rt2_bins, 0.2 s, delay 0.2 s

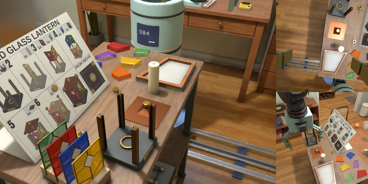R 605 344 1199, 0 0 -100, 0 -100 0, 176. Camera 1380 516 1472, -73 -34 -60, -41 91 -1

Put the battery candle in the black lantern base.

0 128 117 114 128 128 126 58
